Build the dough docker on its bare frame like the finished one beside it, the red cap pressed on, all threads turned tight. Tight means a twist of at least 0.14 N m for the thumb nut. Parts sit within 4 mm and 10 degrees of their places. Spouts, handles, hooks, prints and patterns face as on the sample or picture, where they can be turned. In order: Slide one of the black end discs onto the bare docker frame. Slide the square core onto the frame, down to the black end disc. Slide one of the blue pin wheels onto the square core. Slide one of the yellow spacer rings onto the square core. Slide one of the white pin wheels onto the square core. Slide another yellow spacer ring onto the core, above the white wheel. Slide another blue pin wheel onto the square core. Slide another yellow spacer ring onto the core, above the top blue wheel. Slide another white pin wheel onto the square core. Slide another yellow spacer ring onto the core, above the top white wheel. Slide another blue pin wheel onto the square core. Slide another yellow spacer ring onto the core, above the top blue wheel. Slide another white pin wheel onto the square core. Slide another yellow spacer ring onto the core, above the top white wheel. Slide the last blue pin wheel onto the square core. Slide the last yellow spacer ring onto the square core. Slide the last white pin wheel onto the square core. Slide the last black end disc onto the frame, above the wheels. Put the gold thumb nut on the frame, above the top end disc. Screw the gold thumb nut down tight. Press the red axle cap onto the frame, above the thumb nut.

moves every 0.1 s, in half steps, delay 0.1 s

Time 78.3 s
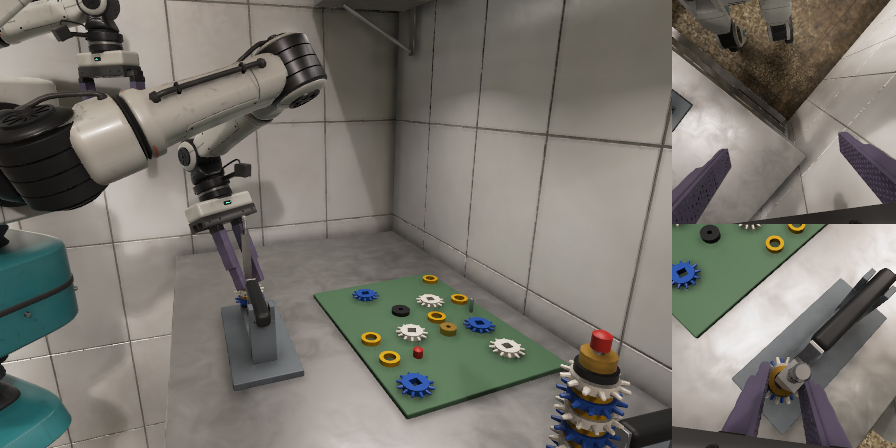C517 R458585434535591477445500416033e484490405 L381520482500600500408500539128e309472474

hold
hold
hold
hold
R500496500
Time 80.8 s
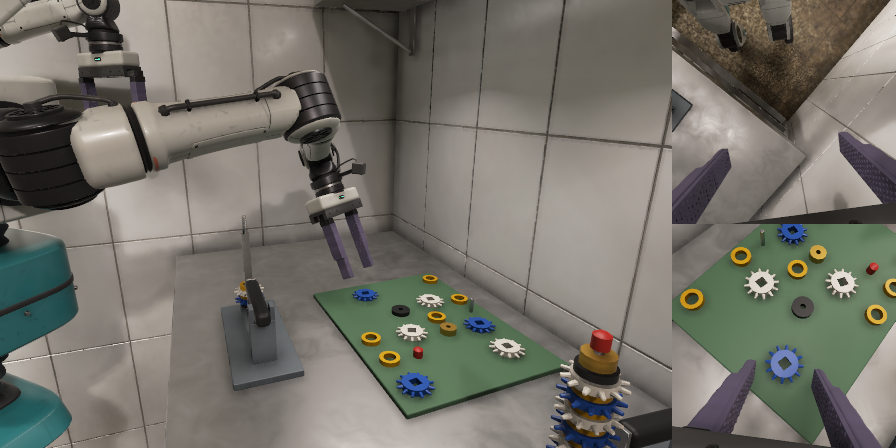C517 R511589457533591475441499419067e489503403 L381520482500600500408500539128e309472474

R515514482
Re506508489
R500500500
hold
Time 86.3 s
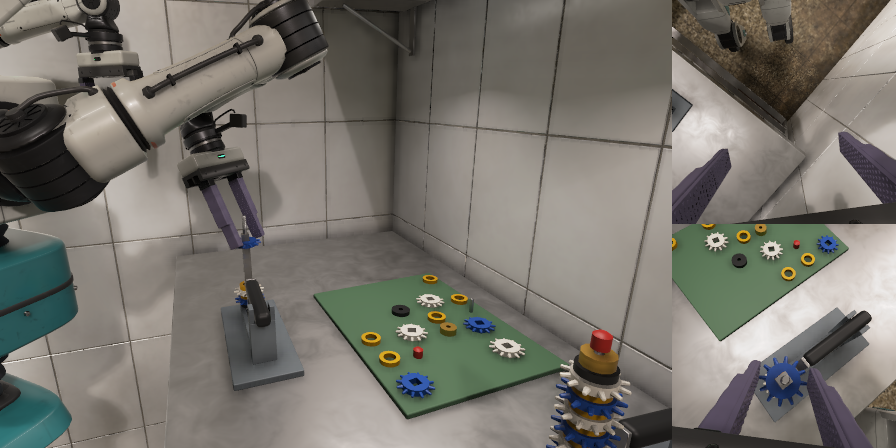C517 R458565434538591482457500410056e485481397 L381520482500600500408500539128e309472474

R500572500
R500566500
R498550499
R498530499
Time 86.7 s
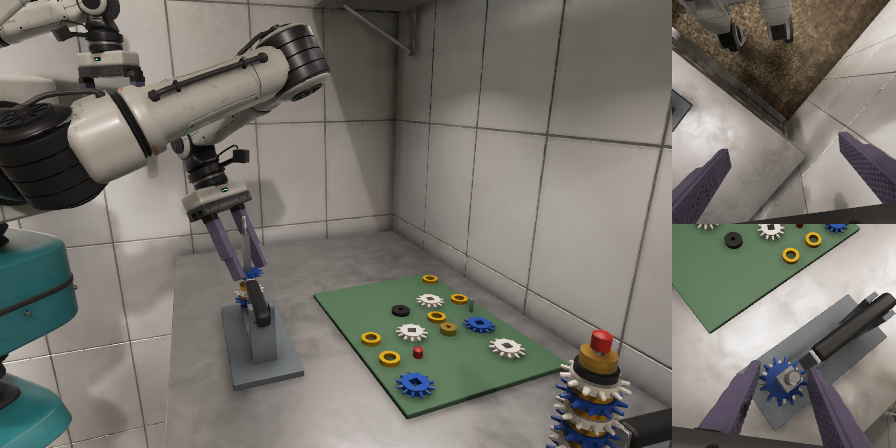C517 R458581434538591481457500410056e485488402 L381520482500600500408500539128e309472474

R500514500
hold
hold
hold
R500500500500500500511
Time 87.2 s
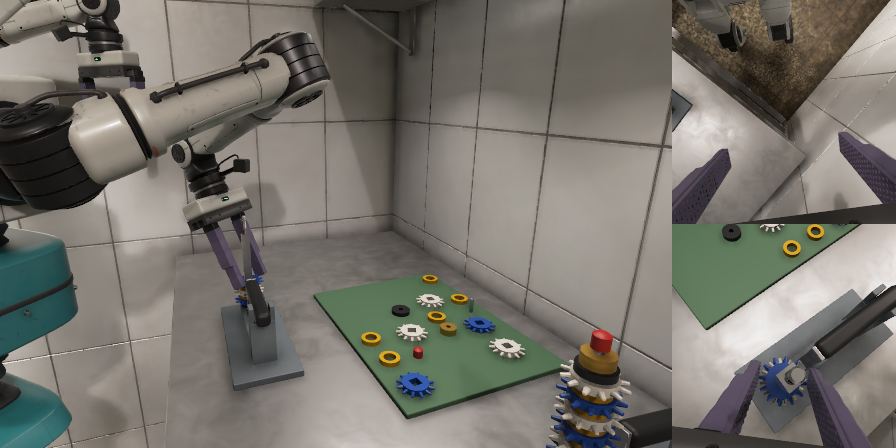C517 R458583434538591482457500410056e485490403 L381520482500600500408500539128e309472474

hold
hold
hold
R500486500
R500464500
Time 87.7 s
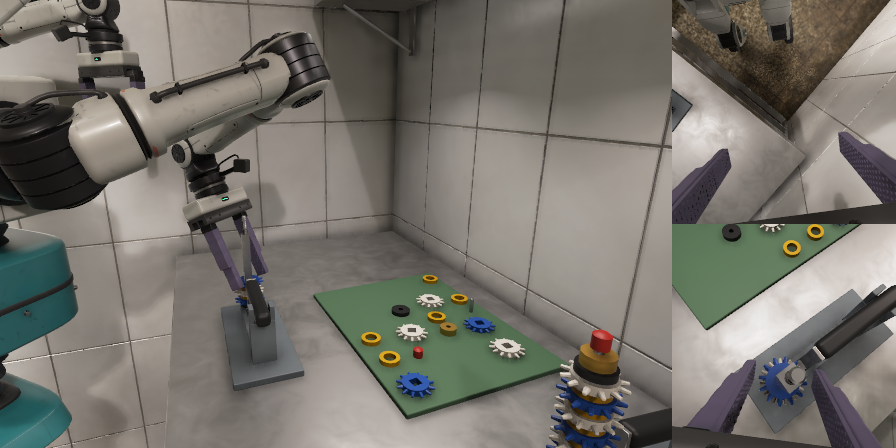C517 R458583434538591482457500410067e485490403 L381520482500600500408500539128e309472474

R500438500
R500416500e497456473
R501402498e495450468
R503398499e495456468
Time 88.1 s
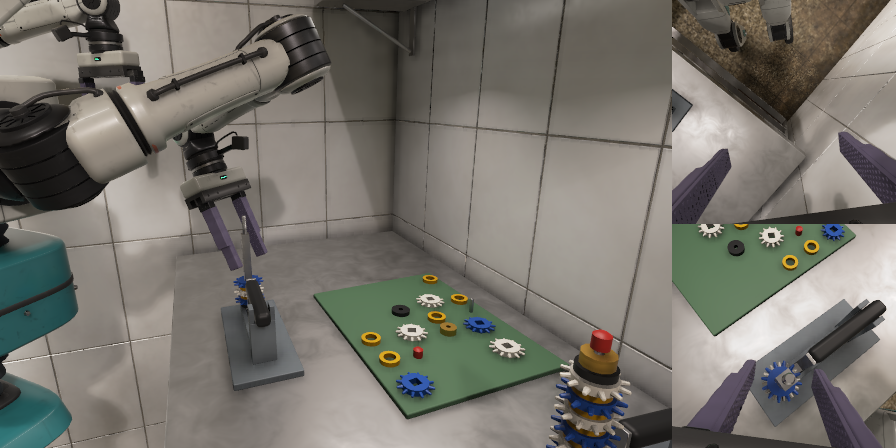C517 R458570435538591482457500410067e485484399 L381520482500600500408500539128e309472474

R522414491e505470457
R555438478498498499500
R579466465
R591494461
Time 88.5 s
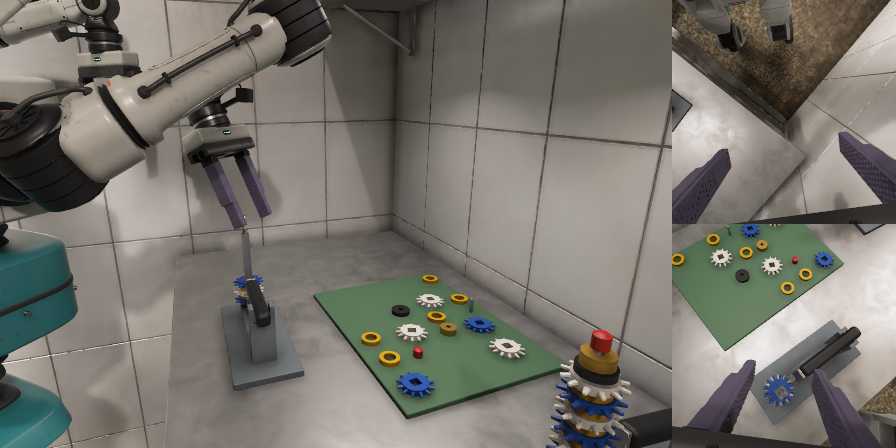C517 R464552432538591482457500409067e487477388 L381520482500600500408500539128e309472474

R594514460
R592526460499498497500e533540423
R589536463e527544429
R585544466501498498500e521548433
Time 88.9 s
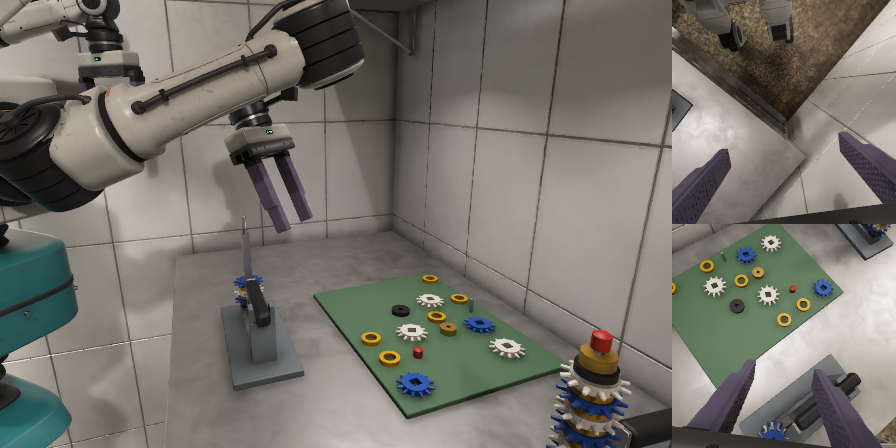C517 R484553423538591482458500409067e496486370 L381520482500600500408500539128e309472474

R581554466e516548435
R576560468500498500500
R571568471
R563576474499498497500e507556464
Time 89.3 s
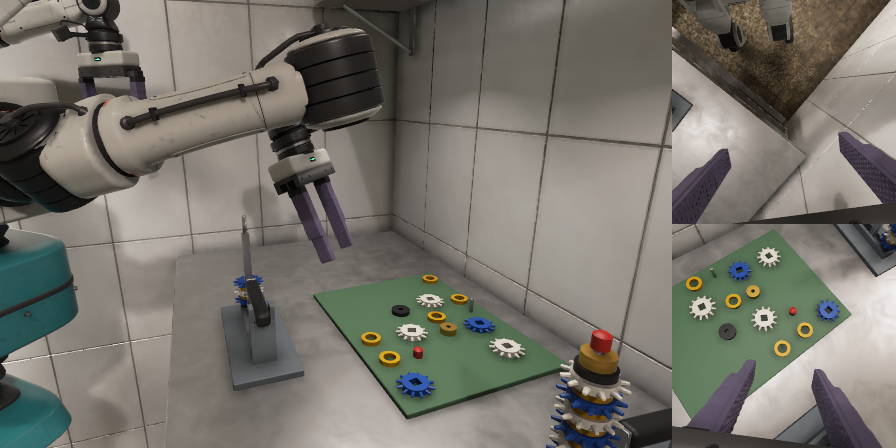C517 R502565416538591483459500409067e500497356 L381520482500600500408500539128e309472474

R551584478e505554474
R540590483501498498500e503544482
R527582491e502530490
R512564496
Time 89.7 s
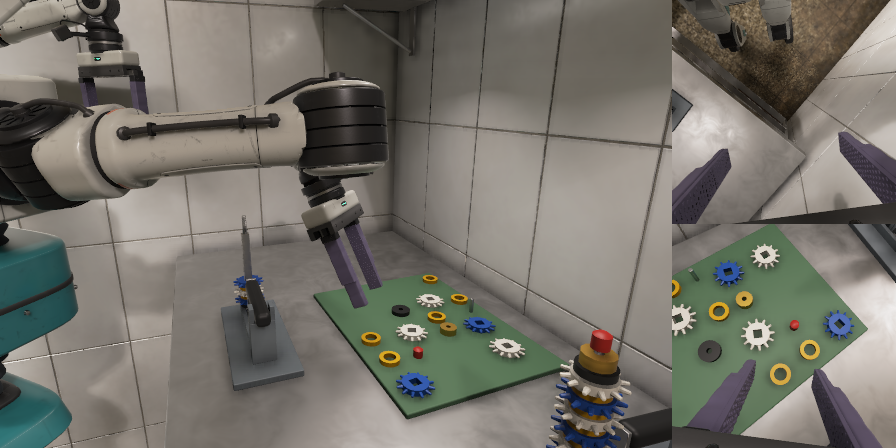C517 R514583411538591483460499408067e501508350 L381520482500600500408500539128e309472474

R503540499
R500516500
hold
hold
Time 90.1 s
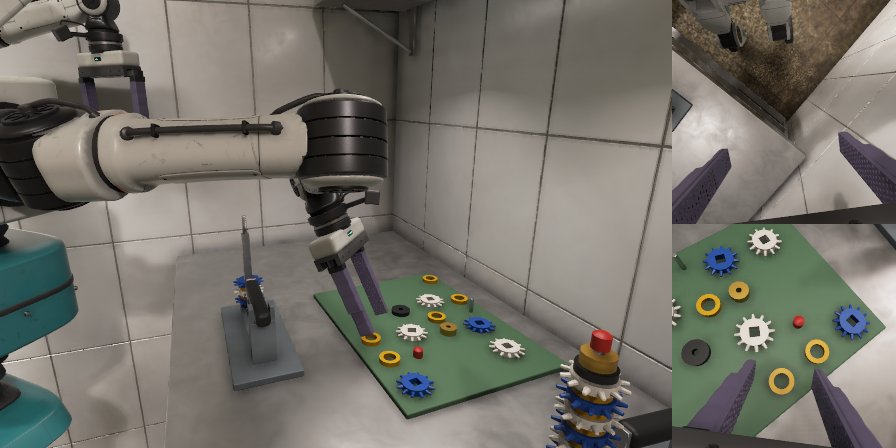C517 R516593410539591483461500408067e501510351 L381520482500600500408500539128e309472474

R500518500500500500477
R500536500
R500536500e503514510
R500528500
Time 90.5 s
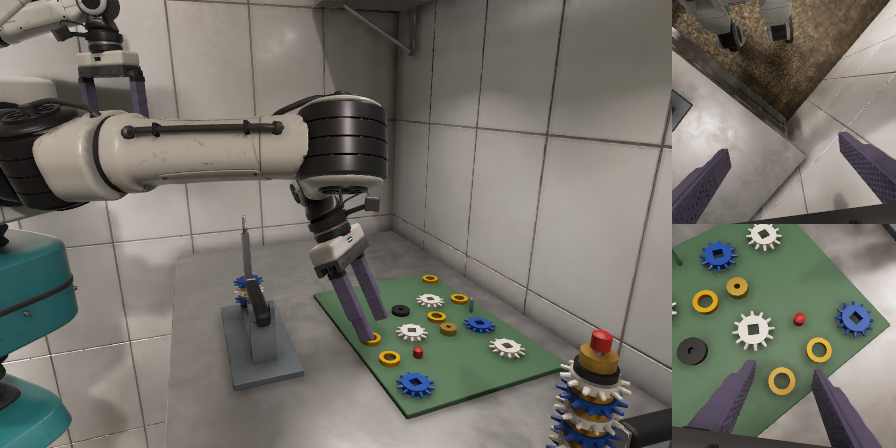C517 R516597410539591483461500408059e501511352 L381520482500600500408500539128e309472474

R500516500
hold
hold
hold
hold
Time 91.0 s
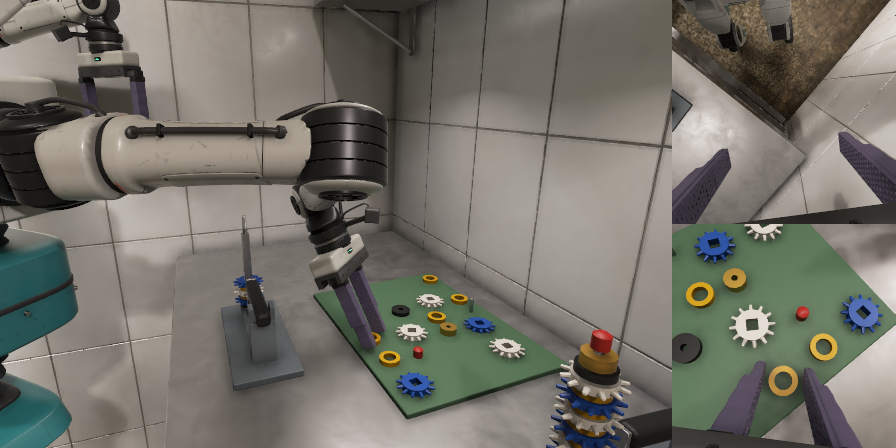C517 R516600410539591483461500408044e502512353 L381520482500600500408500539128e309472474

R500500500500500500485
hold
hold
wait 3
R498488499500500500495
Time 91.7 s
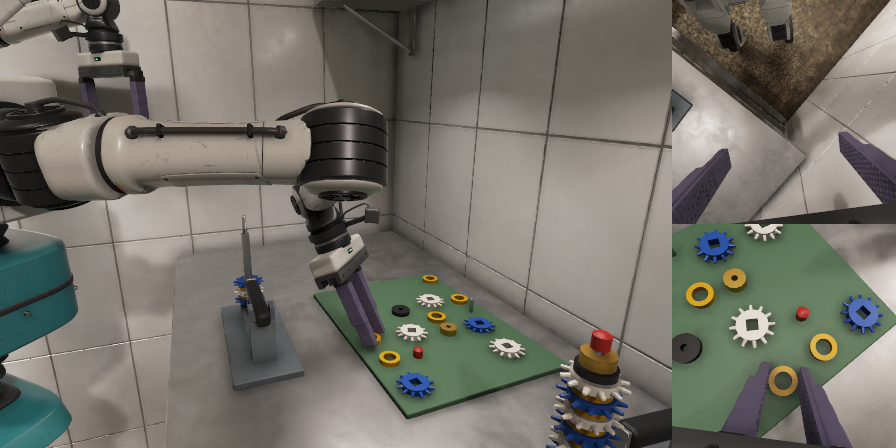C517 R516600410539591483461500408033e502512353 L381520482500600500408500539128e309472474

R497464501
R489440502
R473422505
R458414510
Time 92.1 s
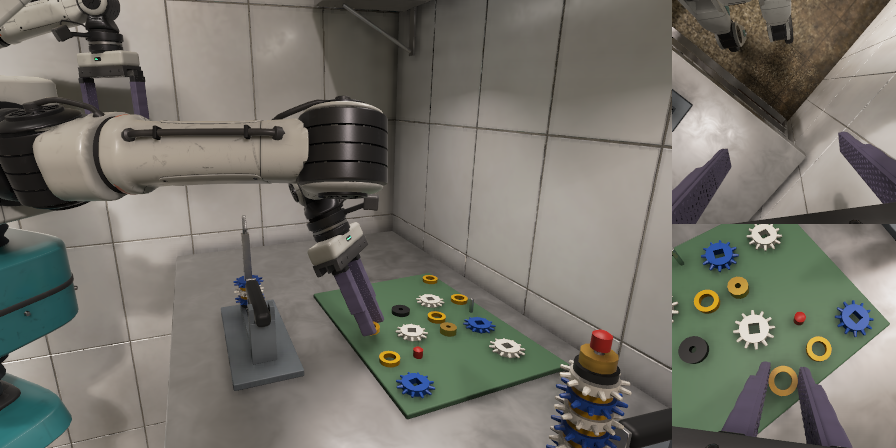C517 R515593411539591484461500408033e501511351 L381520482500600500408500539128e309472474

R446418512
R437424515
R429428518e502466541
R427432520e499458549
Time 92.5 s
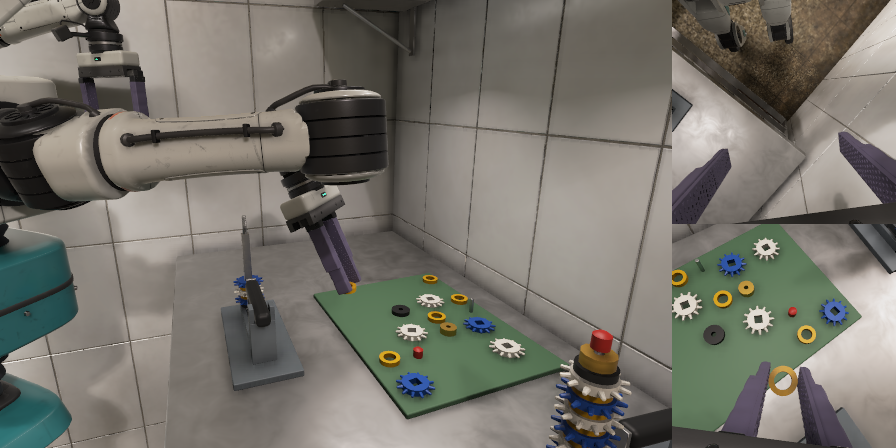C517 R503575413539591484461500408033e501508353 L381520482500600500408500539128e309472474

R423436523
R420442526e491452563
R417446527499500502500e480430565
R417448529e469412561
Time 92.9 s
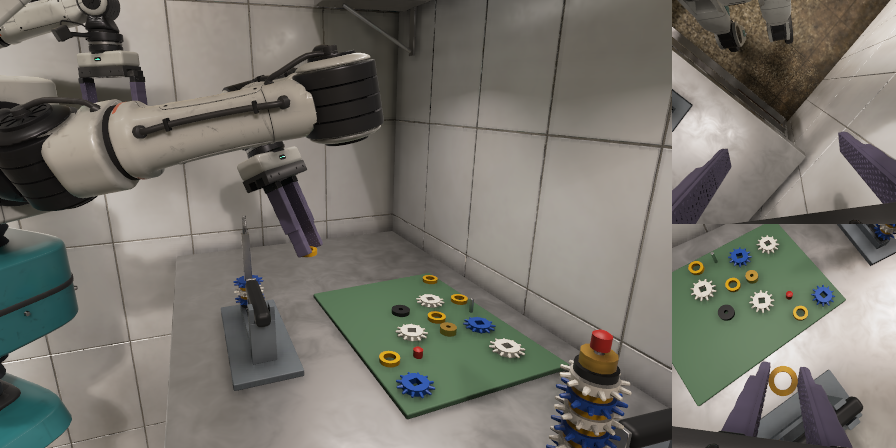C517 R486560418539590484461500408033e500498366 L381520482500600500408500539128e309472474

R416450531e457412563
R416456537e450422567
R419464545e444432569
R437478549e451456563
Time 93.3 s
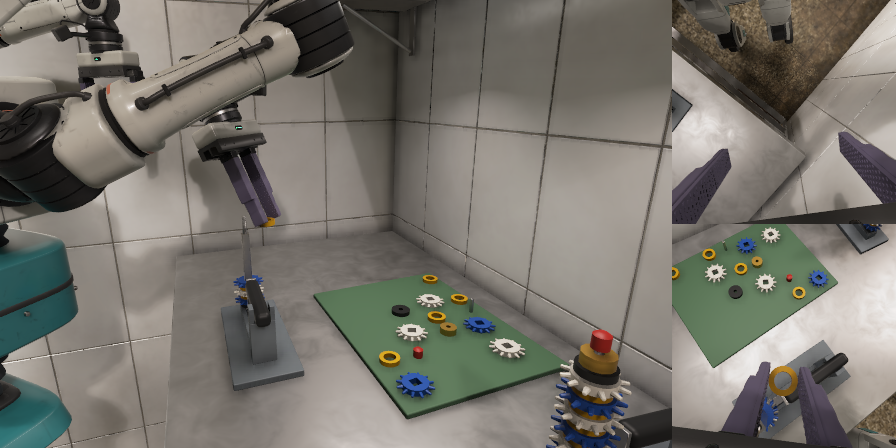C517 R468549425540590483461500408033e491479381 L381520482500600500408500539128e309472474

R464496546e469484548
R486508533e484498530
R498506516
hold
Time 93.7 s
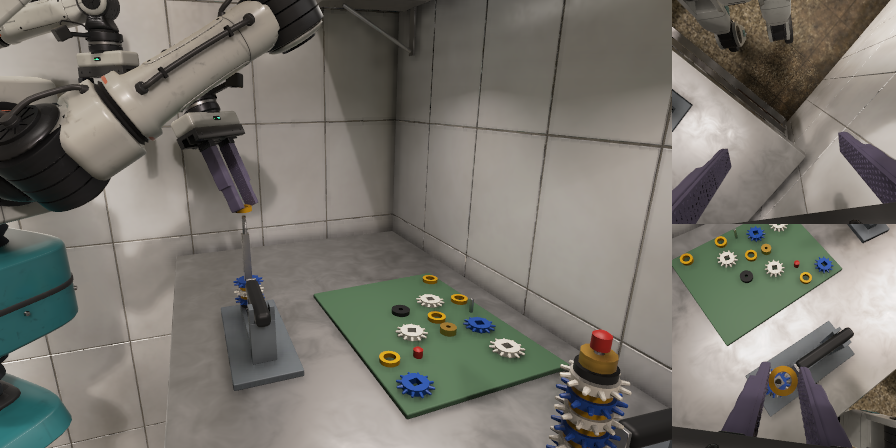C517 R458547434539591483461499408033e483473392 L381520482500600500408500539128e309472474

hold
hold
R500520500
R500542500
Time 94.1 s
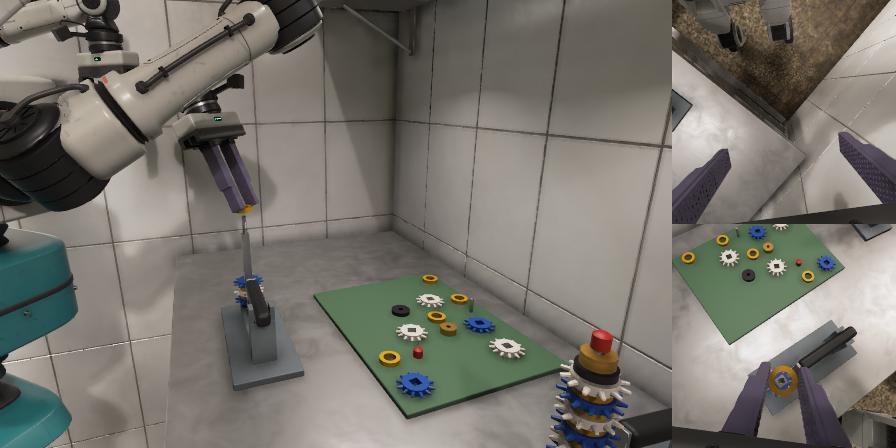C517 R458547435539591483461500408033e483473392 L381520482500600500408500539128e309472474

R500548500
R500542500
R500530500
R500520500
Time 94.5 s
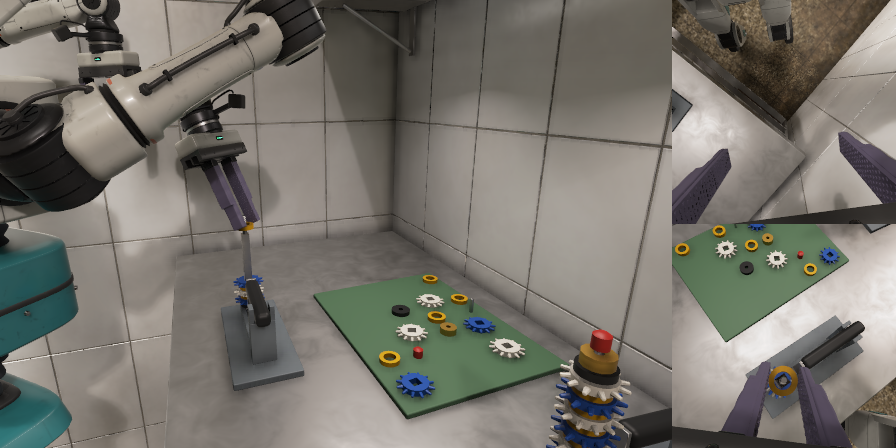C517 R458556435539591483461500408033e484477395 L381520482500600500408500539128e309472474

R500510500
hold
hold
R500518500
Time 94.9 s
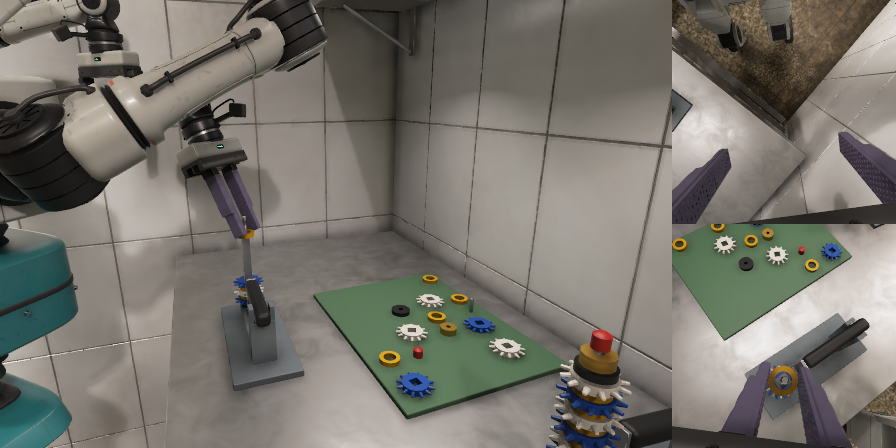C517 R458559435539591483461500408033e484478395 L381520482500600500408500539128e309472474

R500538500
R500554500e500518517
R500564500e499522521
R500566500e501526520
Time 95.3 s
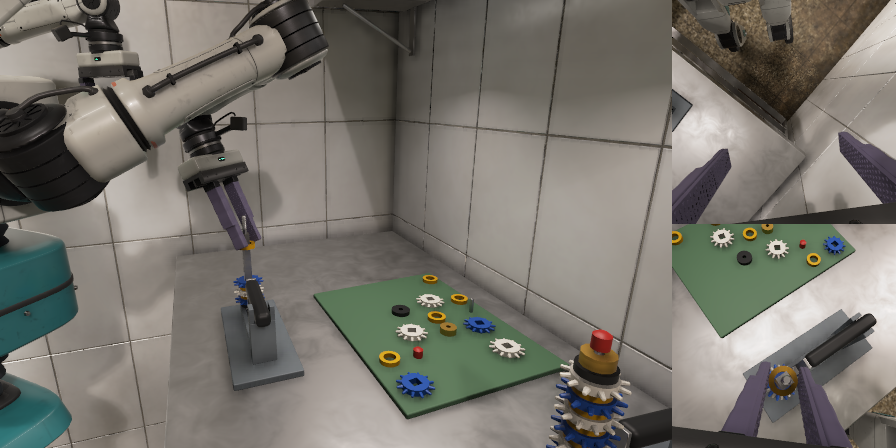C517 R458567435539591483461500408033e484481398 L381520482500600500408500539128e309472474

R498560499
R498544499
R500528500
hold
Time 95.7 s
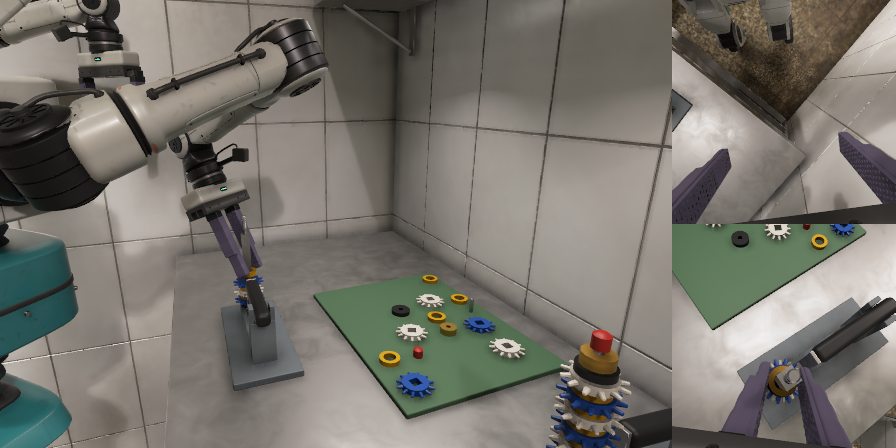C517 R458579435539591483461500408033e484487402 L381520482500600500408500539128e309472474

R500502500
hold
hold
R500500500500500500534
hold
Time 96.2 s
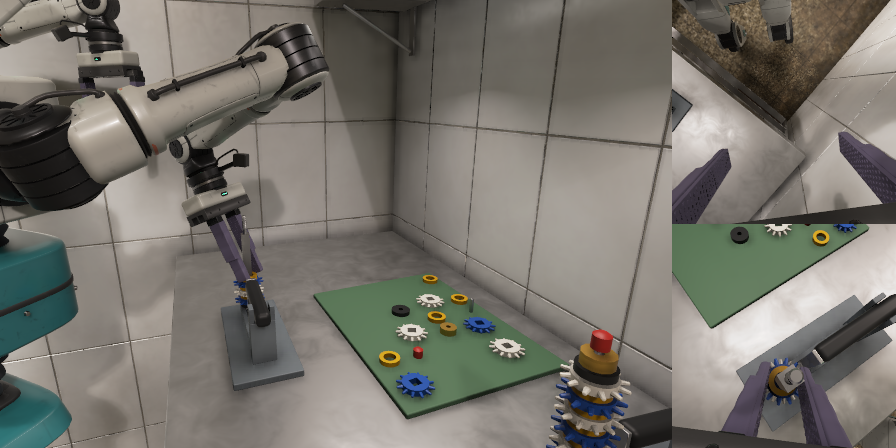C517 R458581435539591483461500408033e485488403 L381520482500600500408500539128e309472474

hold
hold
hold
hold
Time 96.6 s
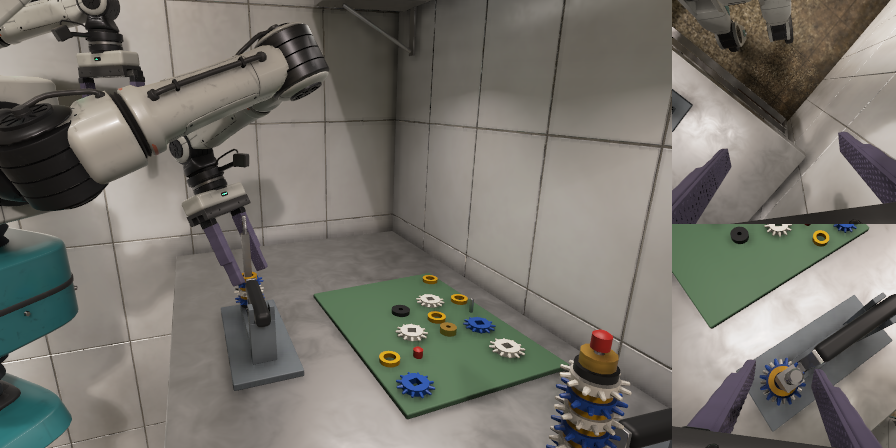C517 R458581435539591483461500408067e485488403 L381520482500600500408500539128e309472474

R500488500
R500466500
R500440500
R500418500
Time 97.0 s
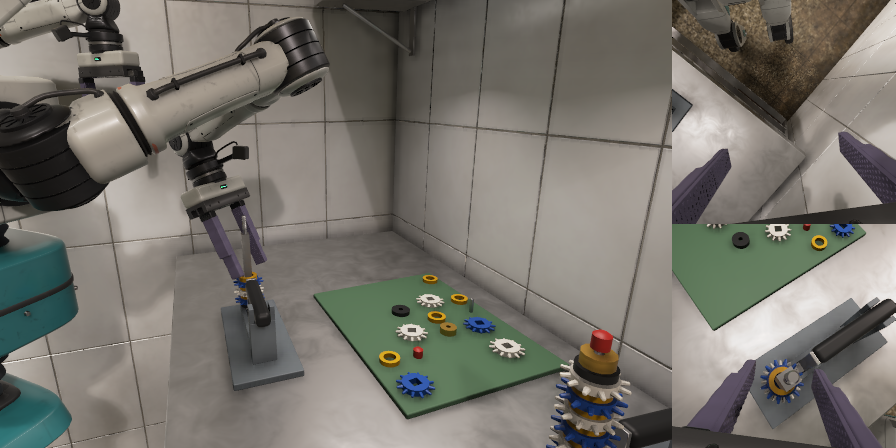C517 R458576435539591483461500408067e485486401 L381520482500600500408500539128e309472474

R503406499e495454468
R507402498500502500500e494454466
R526416493500504500500
R560444482498504499500
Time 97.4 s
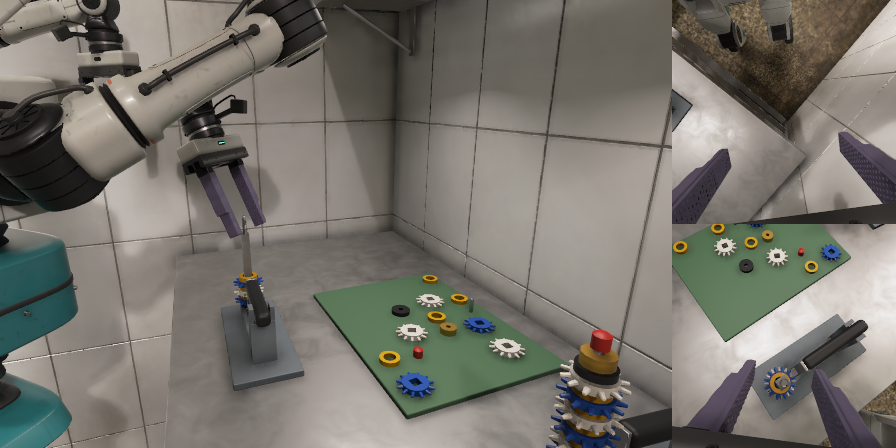C517 R460555434538591484460500408067e484477394 L381520482500600500408500539128e309472474

R586474475498506499500
R596496472500506500500
R596510472499506497500e533530435
R595518474499508497500e526530441
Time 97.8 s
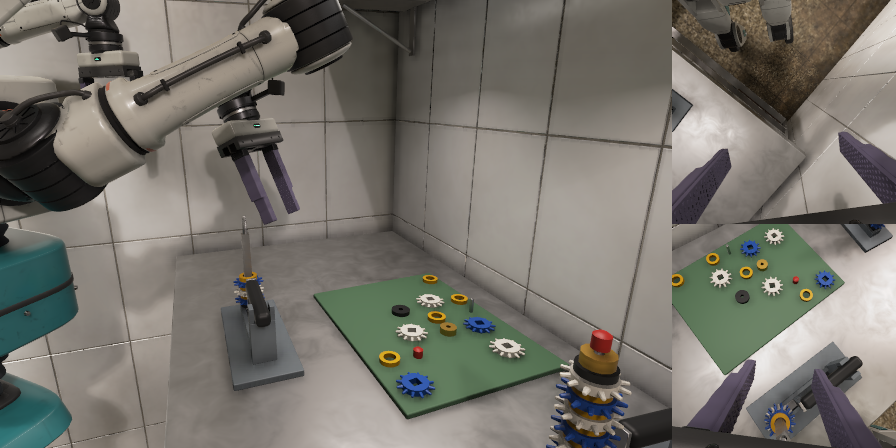C517 R478550429537591482456500410067e492480379 L381520482500600500408500539128e309472474

R595524474501508498500e523534444
R593528473501508498500
R593530473499508497500
R591532472499508497500
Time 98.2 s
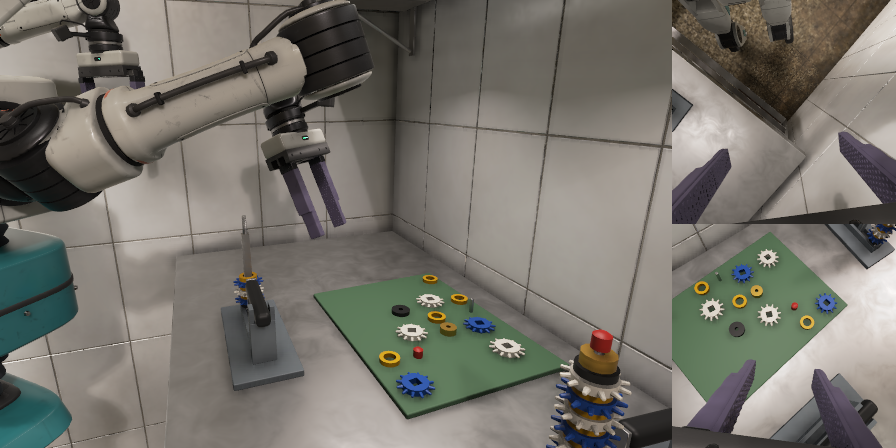C517 R499556423536591479451500413067e497488367 L381520482500600500408500539128e309472474

R591534474501508498500
R591536474501508498500
R591538474501508498500
R588538475501508498500
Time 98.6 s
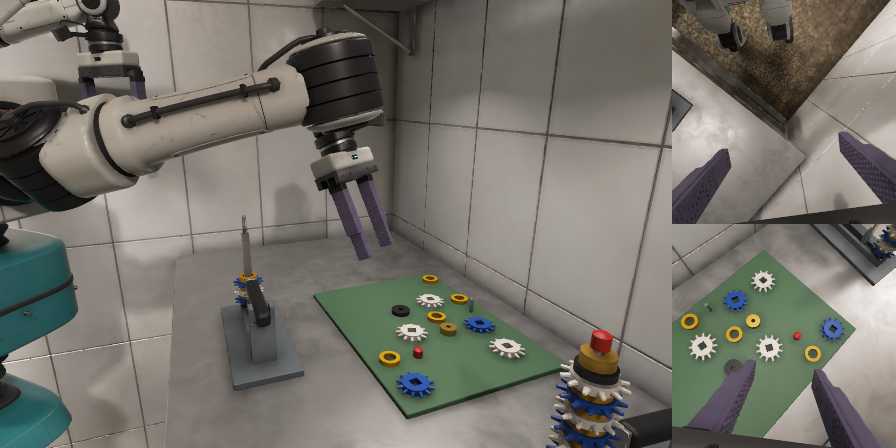C517 R517562418535591477446500416067e500496358 L381520482500600500408500539128e309472474

R588538475501508498500
R588540475501508498500e505530493
R588542475501506498500e504528500
R587544477501506498500e503524503
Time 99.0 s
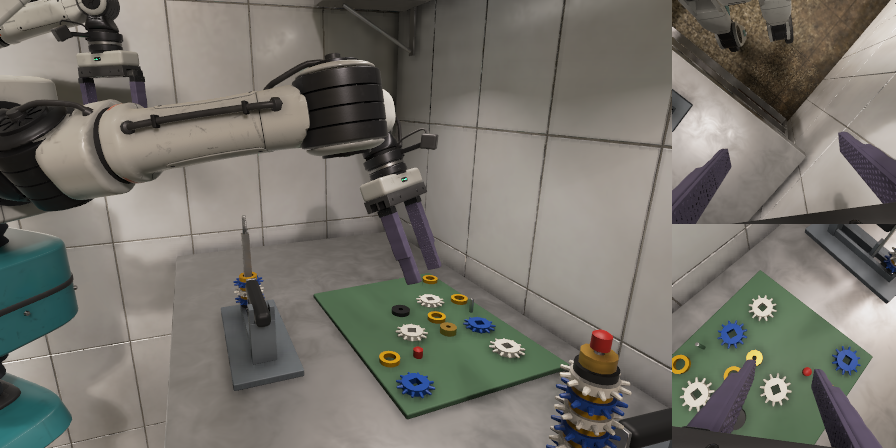C517 R539572411533591474440499420067e501502355 L381520482500600500408500539128e309472474

R587544477501506498500e504520517
R586546476501506498500
R582546479501506498500
R582548481501504498500
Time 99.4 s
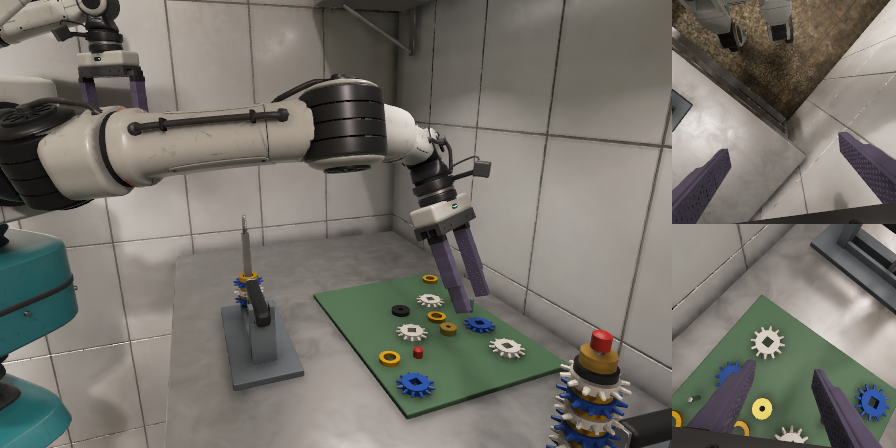C517 R558582405532591472436499423067e502506358 L381520482500600500408500539128e309472474

R569546485
R548540490
R527528497
R509512503
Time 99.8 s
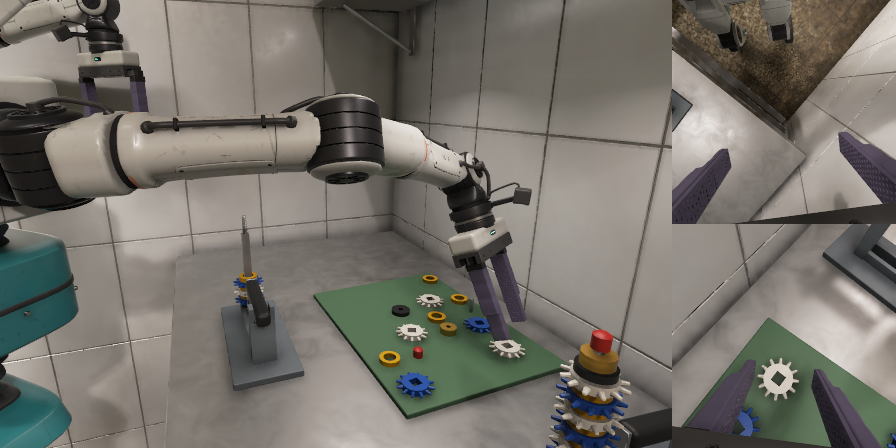C517 R572592401531591472434499424067e502510366 L381520482500600500408500539128e309472474

hold
hold
hold
R500518500
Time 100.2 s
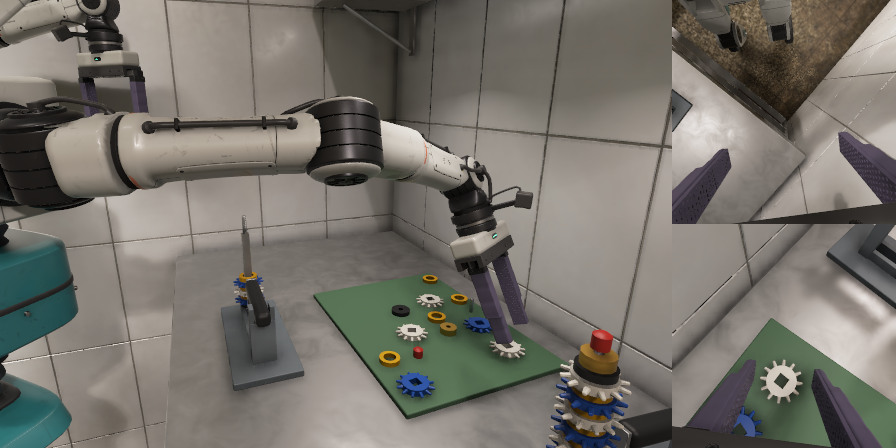C517 R572593402532591472435500424067e502511367 L381520482500600500408500539128e309472474

R500536500
R500536500
R499528502
R499516502
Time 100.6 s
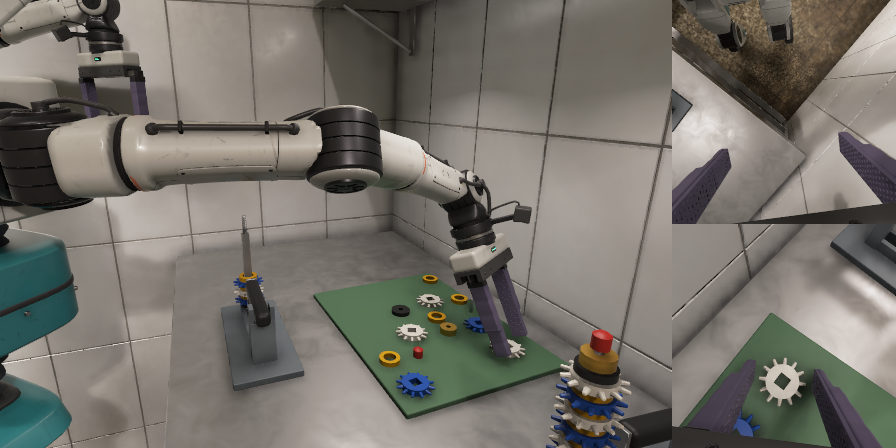C517 R572599402532591472435500424067e502513368 L381520482500600500408500539128e309472474

hold
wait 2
R500500500500502500485
hold
R500500500500500500500
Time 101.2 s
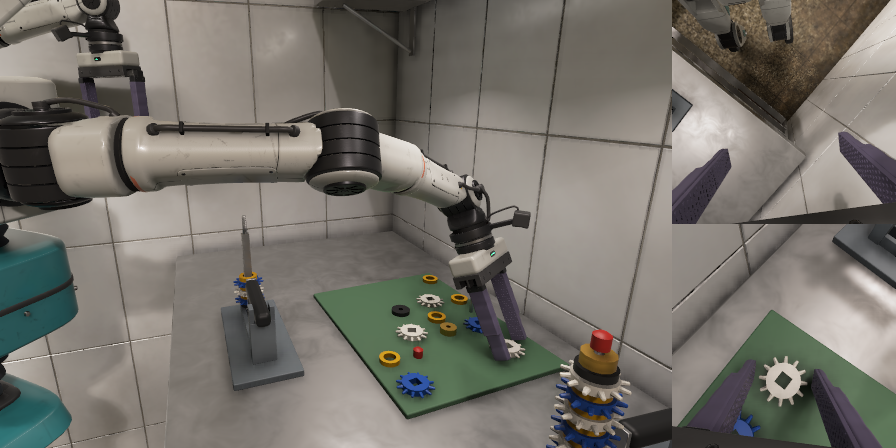C517 R572600402532591472434500425067e502514369 L381520482500600500408500539128e309472474

hold
hold
hold
R498488499
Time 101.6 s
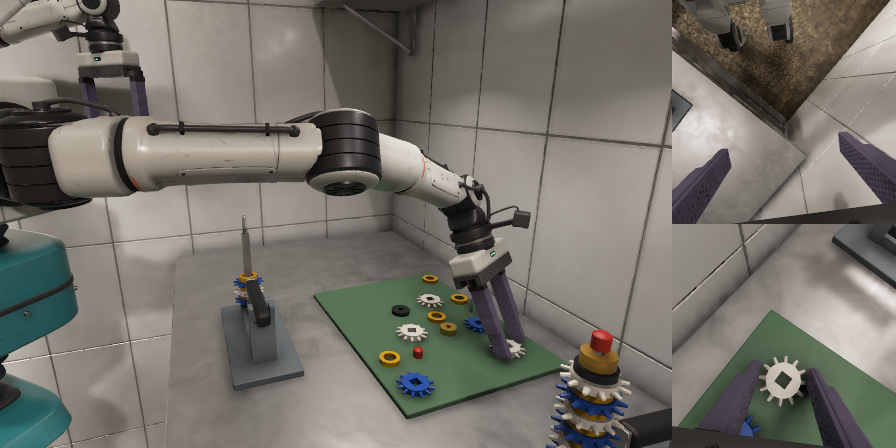C517 R572600402532591472434500425056e502514369 L381520482500600500408500539128e309472474

R496466500
R481444506e500470477
R459428512e500464466
R441426516e499472461
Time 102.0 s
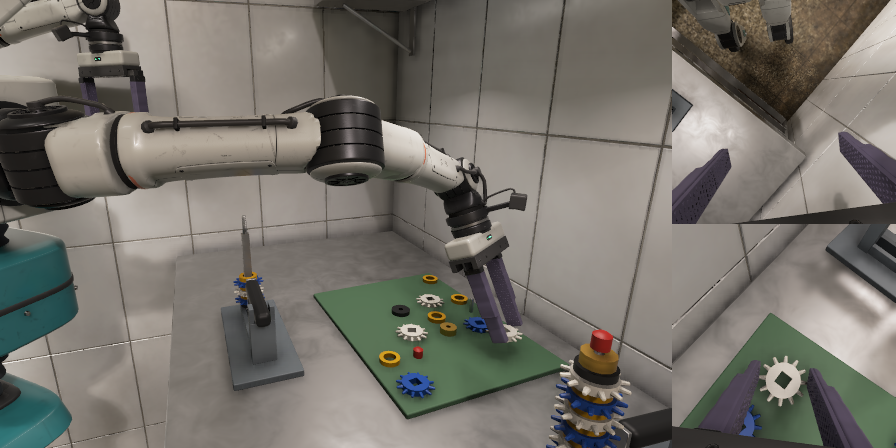C517 R569591403532591473435501424056e502511366 L381520482500600500408500539128e309472474

R428434520e497476467
R419440523
R414446524
R413450523
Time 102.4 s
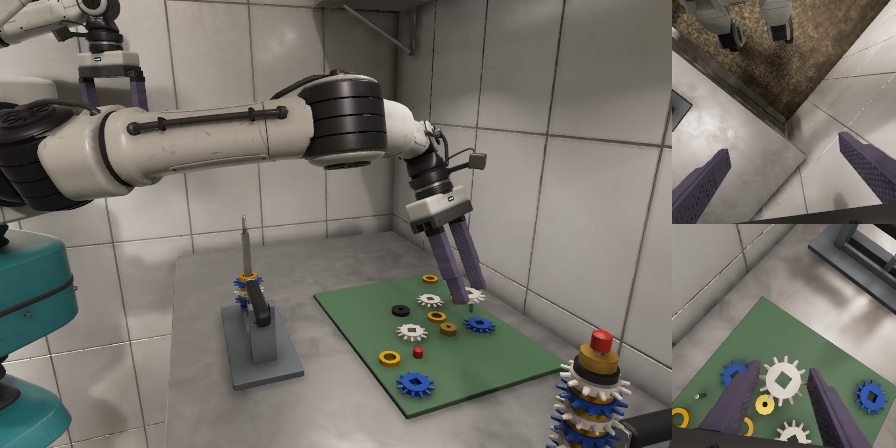C517 R553577408533590473435501424056e501505358 L381520482500600500408500539128e309472474

R411454527
R409458528
R407460527
R407462527e497478518
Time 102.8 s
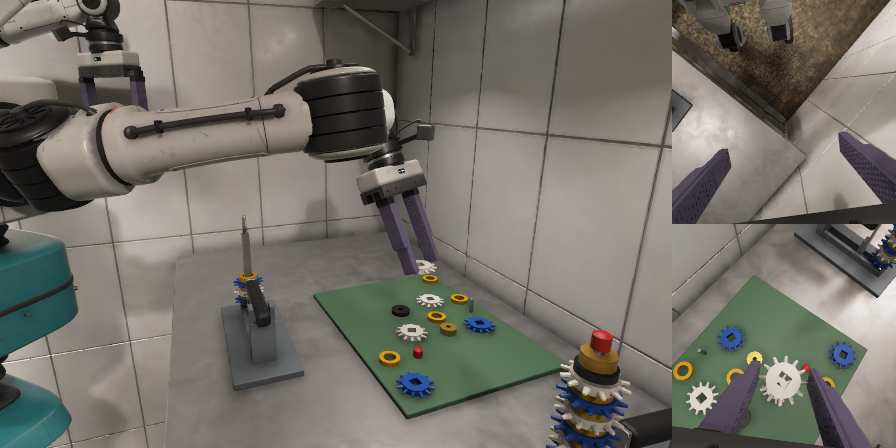C517 R533566413533590473435501424056e501503357 L381520482500600500408500539128e309472474

R407464527e497474526
R404466528e496474535
R404468528e494474538
R404470528e492474544
